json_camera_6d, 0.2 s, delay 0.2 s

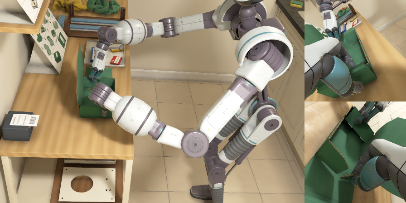R -319 -119 2053, -44 72 53, -2 58 -81, 0, tips 17 50 152, 26 65 155, 9 56 79. L -234 36 1858, -12 68 72, 10 73 -67, 27, tips 22 -30 153, 21 -99 154, 8 -56 90. Base. Camera 1246, 11 -78 -61
{"right": {"position": [-0.319, -0.119, 2.053], "rotation": [0.897, 0.369, 0.243, -0.021, 0.584, -0.811], "gripper": 0.000, "thumb": [0.017, 0.050, 0.152], "index": [0.026, 0.065, 0.155], "middle": [0.009, 0.056, 0.079]}, "left": {"position": [-0.234, 0.036, 1.858], "rotation": [0.987, 0.007, 0.159, 0.103, 0.735, -0.670], "gripper": 0.027, "thumb": [0.022, -0.030, 0.153], "index": [0.021, -0.099, 0.154], "middle": [0.008, -0.056, 0.090]}, "base": [0.000, 0.000, 0.000]}

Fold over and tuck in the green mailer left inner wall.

{"right": {"position": [-0.320, -0.118, 2.054], "rotation": [0.897, 0.369, 0.245, -0.021, 0.588, -0.809], "gripper": 0.000, "thumb": [0.026, 0.084, 0.136], "index": [0.031, 0.034, 0.139], "middle": [0.009, 0.056, 0.079]}, "left": {"position": [-0.239, 0.041, 1.865], "rotation": [0.988, 0.007, 0.157, 0.082, 0.830, -0.551], "gripper": 0.023, "thumb": [0.022, -0.032, 0.154], "index": [0.021, -0.095, 0.156], "middle": [0.008, -0.054, 0.093]}, "base": [0.000, 0.000, 0.000]}
